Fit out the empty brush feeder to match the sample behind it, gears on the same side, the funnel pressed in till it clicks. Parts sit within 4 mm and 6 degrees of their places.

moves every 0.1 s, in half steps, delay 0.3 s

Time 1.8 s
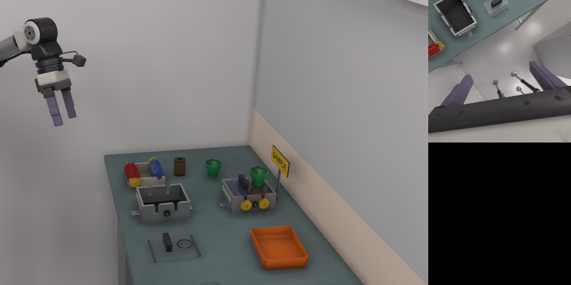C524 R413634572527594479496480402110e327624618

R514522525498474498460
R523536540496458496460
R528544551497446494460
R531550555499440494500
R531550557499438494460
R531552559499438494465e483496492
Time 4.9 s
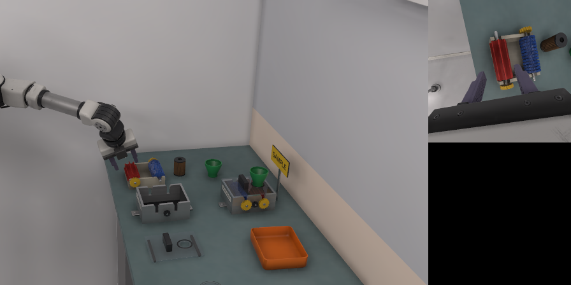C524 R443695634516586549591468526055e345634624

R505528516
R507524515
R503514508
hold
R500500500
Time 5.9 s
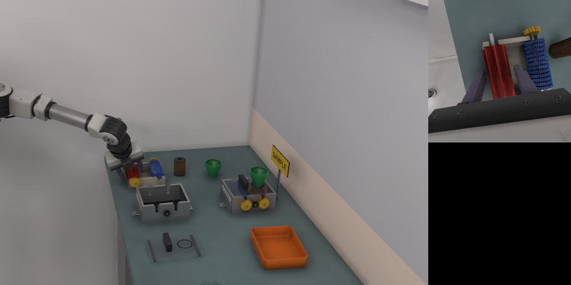C524 R446706641517586549591468526055e348641626

hold
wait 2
R500480500
R500458498
R502434496
R509424489
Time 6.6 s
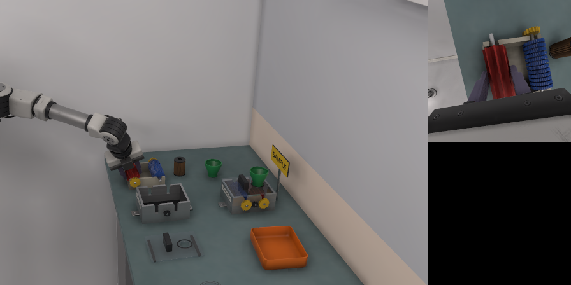C524 R446706641517586549591468526041e348641626

R527434468
R545452444
R558472431
R563486425
R565494423
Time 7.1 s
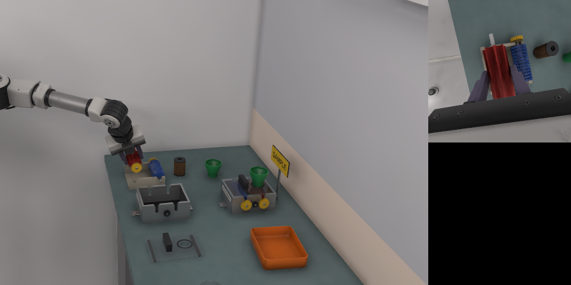C524 R449691638517586549591468526041e350634624

R563496421
R563496421
R563496423
R560498427
R556502432
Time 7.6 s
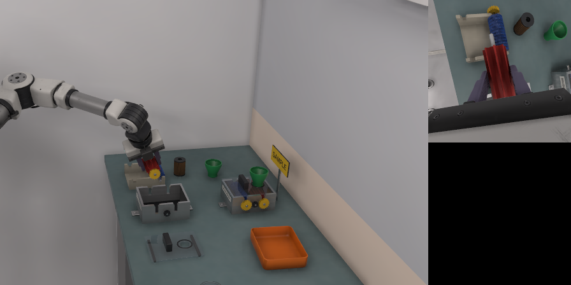C524 R465687618516585549591468526041e370631619

R538512453
R520522476
R507518493498500498500
hold
hold
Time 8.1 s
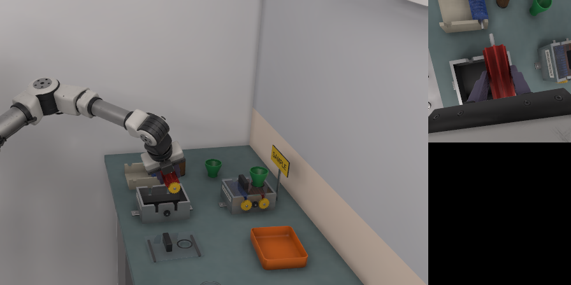C524 R480687600516585549591468526041e390631611

hold
R502516498502498502500
R504532498504498502500
R504540498504500500500
R502538500
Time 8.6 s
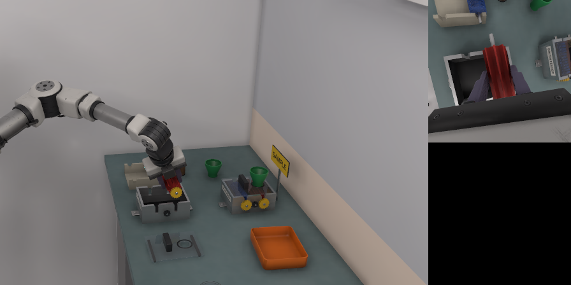C524 R481690599517586549591467526041e391633611

R500536500
R500536500
R500534498
R500528500
R500516500
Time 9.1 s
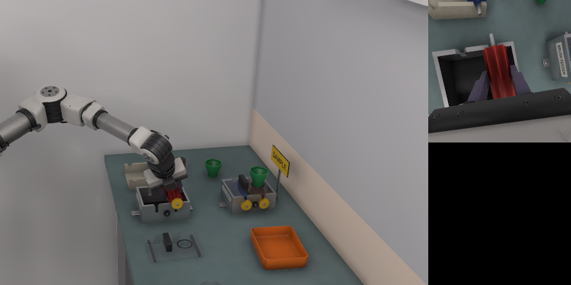C524 R481699599516585551591467526041e393637611

hold
hold
hold
R500498500500500500510
R500498500500500500507
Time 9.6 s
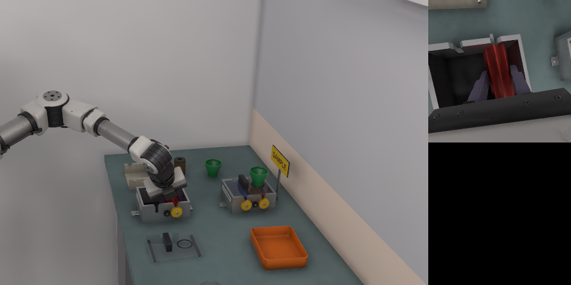C524 R481705598516585551591467526041e394640612

hold
hold
hold
hold
hold
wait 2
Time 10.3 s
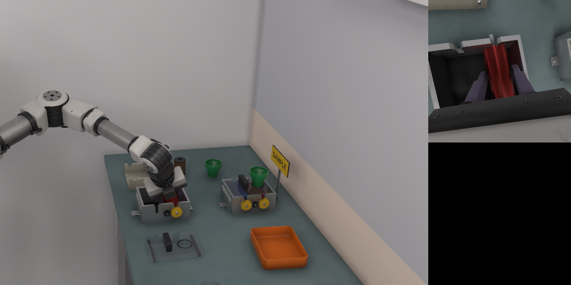C524 R481705598516585551591467526048e394640612

hold
R497484490
R492466479500500500507
R490450471
R488444473
R481444490
R472446520
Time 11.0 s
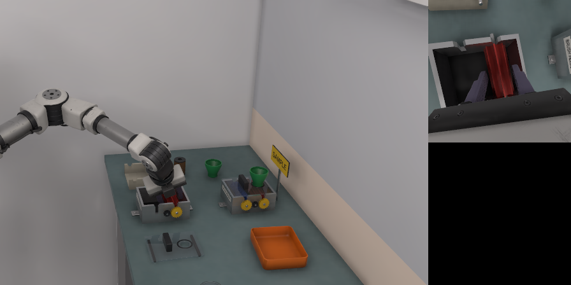C524 R481702596516585551591467526048e394638611

R467464557
R465484583
R466496595498500502500
R466498595
R466498595
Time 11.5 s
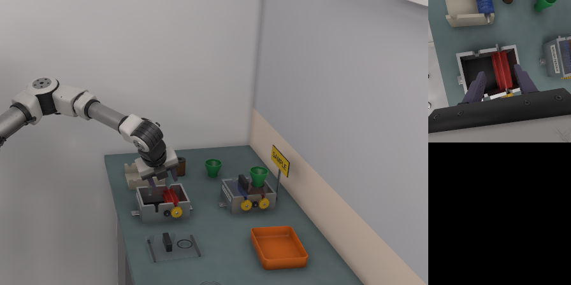C524 R475688598516585551591467526055e387631613

R466498595
R468502592
R473508584498500500500
R487516561
R497522536
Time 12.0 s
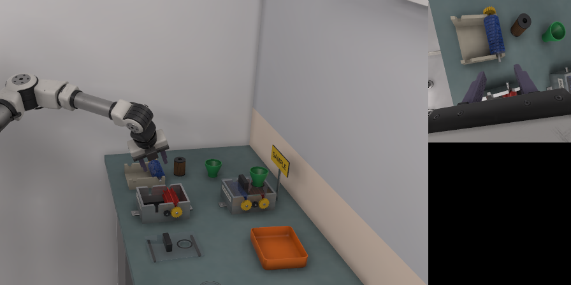C524 R465687624516585550591468526055e369632620

R501518516
hold
hold
hold
R505516508
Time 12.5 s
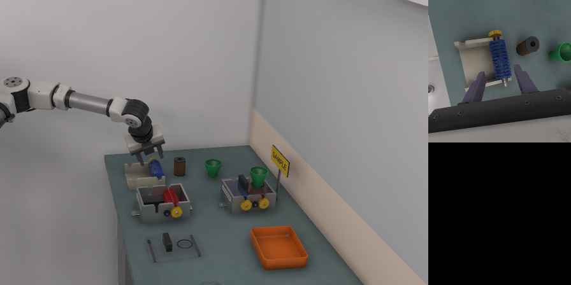C524 R462691638516586549591468526055e363635623

R510532519500500498500
R512542525
R510542525
R508538521502500498500
R504532518
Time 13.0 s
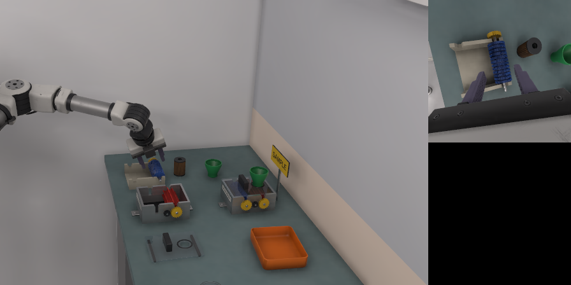C524 R463696641516586549591468526055e364637623

R505528516
R505524514
R503514508
hold
R500500500
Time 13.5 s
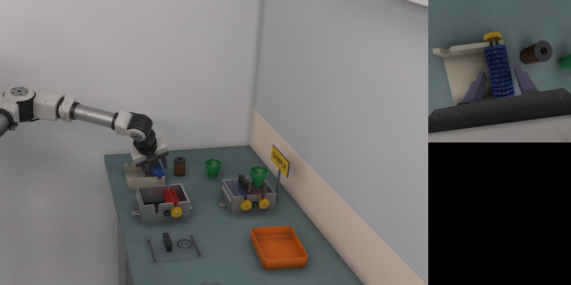C524 R465705646517585549591467526055e365643624

R500500500500500500471
hold
hold
hold
hold
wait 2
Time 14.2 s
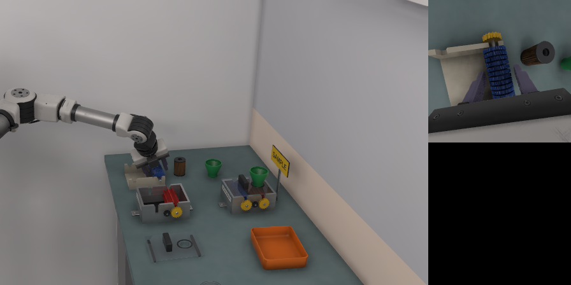C524 R465706647517585550591467526046e366644624

hold
R500476500
R500452498
R501428494500508500500
R501418488500522502500
R506434474500546504500
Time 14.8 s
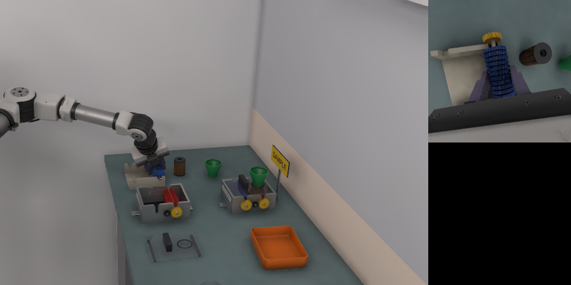C524 R465703647517585550591467526040e366643624

R510464459501568506500
R510484455501578506500
R510492453502580504500
R510494451504580504500
R508496449504580504500
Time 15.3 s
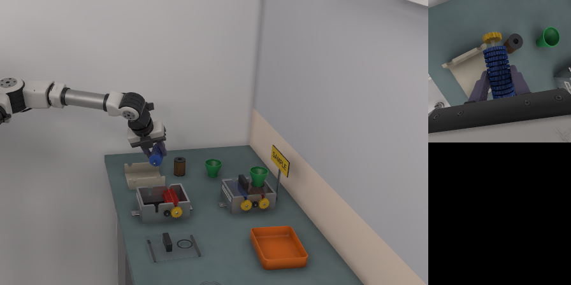C524 R467688640532586540595470489040e359636624

R506496450504580504500
R504496450506582503500
R504498450506582503500
R502498450506580503500
R502498450506580503500
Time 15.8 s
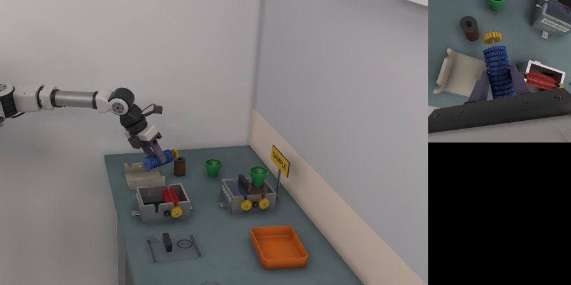C524 R469687627548587511563475426040e351642626

R500500450506580501500
R500498452506580501500
R498498452506580501500
R498498452506582499500
R498500454506582499500
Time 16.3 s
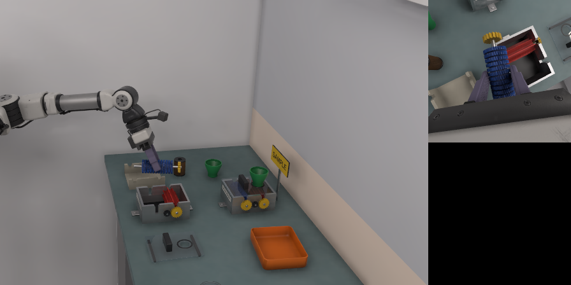C524 R469686613543588480495480402040e355651627

R496498453506580497500
R496498453504580496500
R496500457504578496500
R497502462504570496500
R498512474502550498500
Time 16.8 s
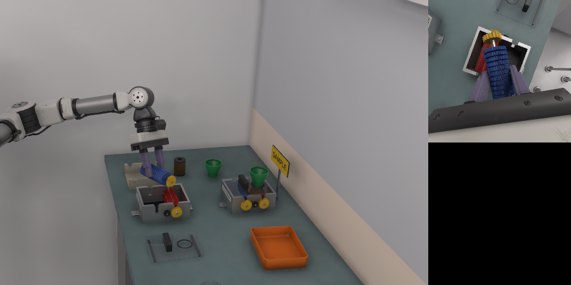C524 R469686600520589460429486431040e367655625

R497522484502530500500
R499520494500512500500
hold
hold
hold
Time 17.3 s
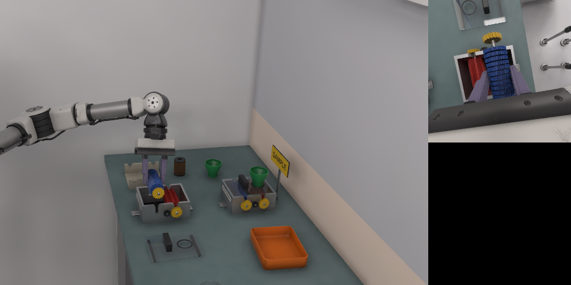C524 R468689593501590457405488472040e379656621

R500518500500502500500
R500536502
R500542502
R500538500
R498538500
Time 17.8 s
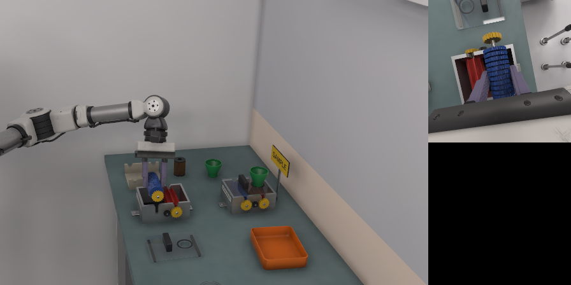C524 R468692593501590457405488473040e379658621

R500536500
R500532500
R502528500
R500518500
hold
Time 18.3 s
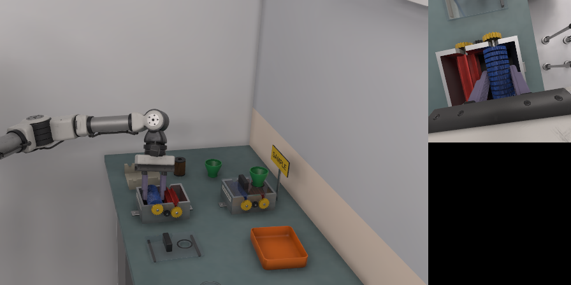C524 R468703593501590456405488473040e378663621

hold
R502502500500500500510
R502502500500500500505
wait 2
R500500500
hold
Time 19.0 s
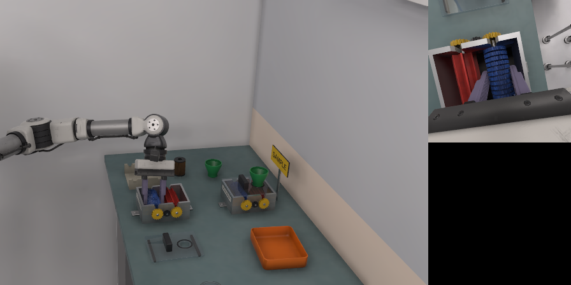C524 R468706593501590457405488472040e378665621

hold
hold
hold
hold
hold
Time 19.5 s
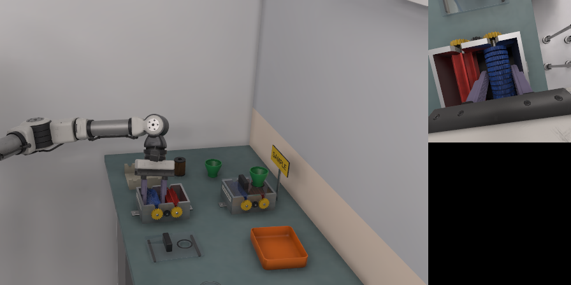C524 R468706593501590457405488473045e378665621

R501480510
R500458520500500500530
R498440526
R498436522500494498500
R503442494498476498500
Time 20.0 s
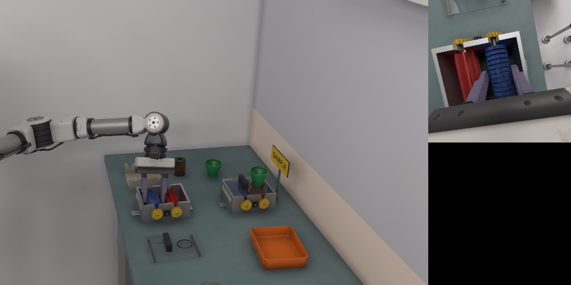C524 R468703594501590456405488472045e378665621

R505456464496456498500
R507476440496446496500
R508492428499442494500
R507500422499440492500
R507502422497438492500
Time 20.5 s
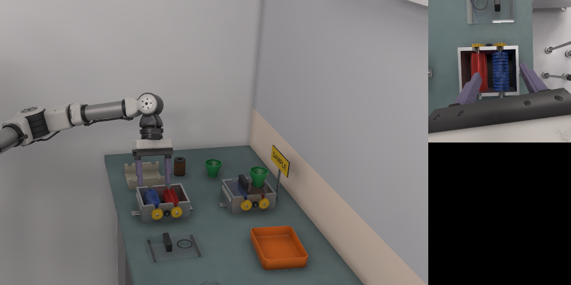C524 R469689592513589457413489452075e375658623

R506502424497438492500
R506500424499440494500
R506502426501440494500e515454493
R506502426503438494500e537450485
R504504426503438494500
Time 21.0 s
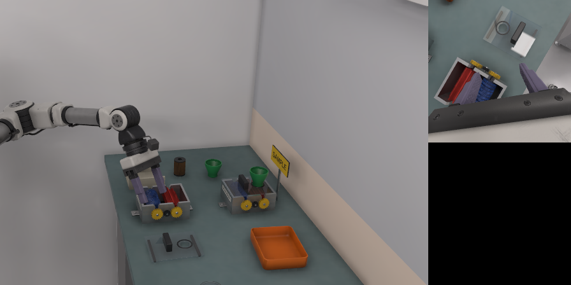C524 R470689572540587472452494413075e366654625

R504506430503440494500
R508518434504442496500
R515528443504446496500
R519534463502464496500
R521534488500482498500
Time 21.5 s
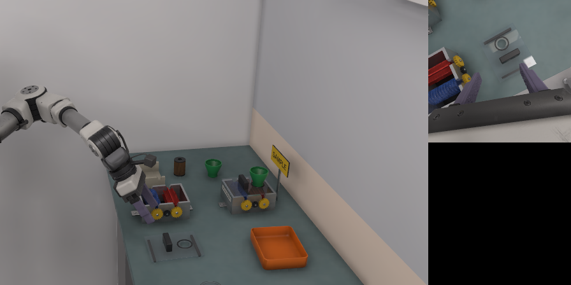C524 R472690552553585501505498400075e377640620

R514522501
R506508501500498500500
hold
R498500500
R500504500
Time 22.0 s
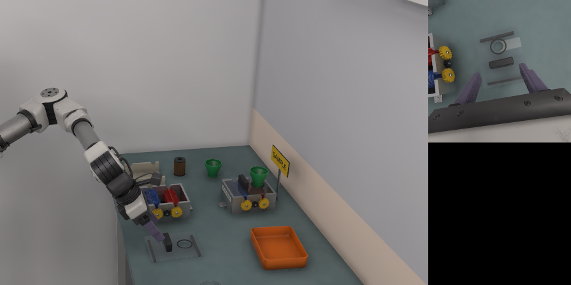C524 R476697546553584515528500404075e394638611

R510516501
R520528500
R522534502
R520532504
R518528506
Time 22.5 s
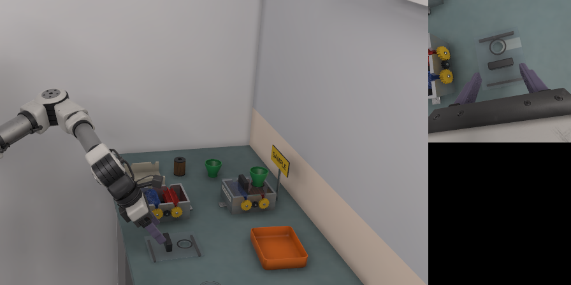C524 R477700546553584515528500404075e394639611

R516524503
R508516501
hold
hold
R500498502500500502467
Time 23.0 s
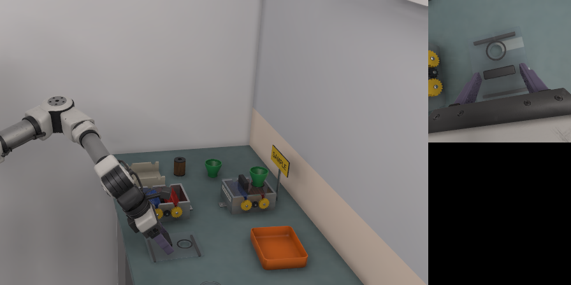C524 R482707547553584515528500404075e398644610

hold
hold
hold
hold
hold
hold
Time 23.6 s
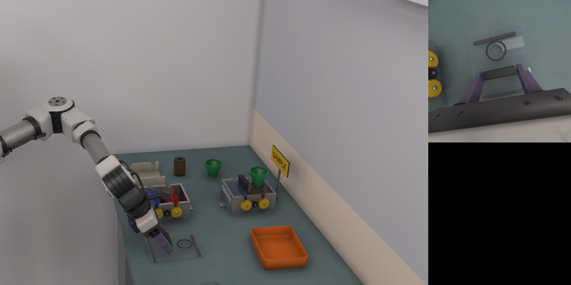C524 R482707547552584515528500404056e398644610

hold
R500476500
R500450500
R497428506
R495416516
R488420543
R482434573
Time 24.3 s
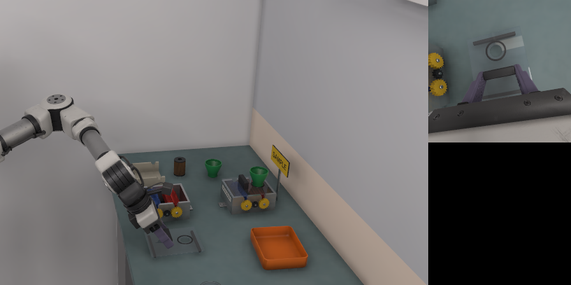C524 R482702547552584515528500404055e397641609

R478452592
R475466602500500498500
R475476606
R475482606
R475484604
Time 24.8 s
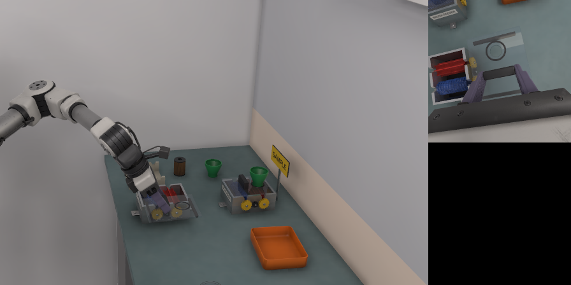C524 R479684561552584515528500404055e383634616

R476488596
R484504569
R491520539
R497518516
hold
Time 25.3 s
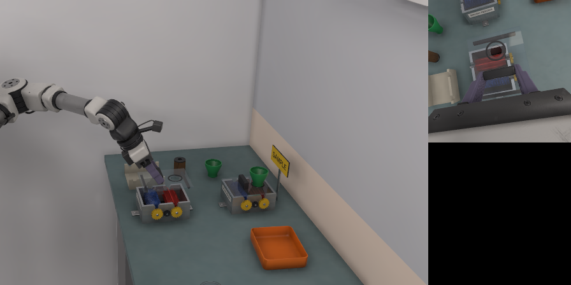C524 R472679589552584515527500404055e362637623

hold
R498518498500500502500
R498538496502500504500
R500546496
R500542498500500502500
